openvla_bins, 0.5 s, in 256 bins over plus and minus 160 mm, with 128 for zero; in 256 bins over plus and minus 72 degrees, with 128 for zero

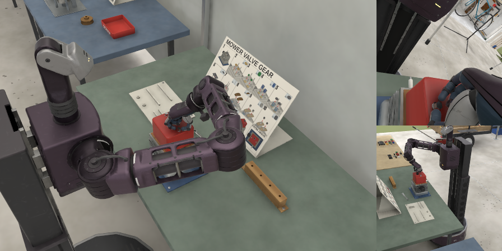R -31 15 1227, 0 71 70, -99 -10 10, 8, tips 14 25 90, 15 54 92, 5 37 63, -8 34 55, -18 33 50. Base. Camera 1080, 1 -71 -70

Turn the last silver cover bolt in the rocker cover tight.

128 127 128 128 127 127 0 129 133 127 130 120 126 128 128 126 128 128 127 128 128 126 128 128 128
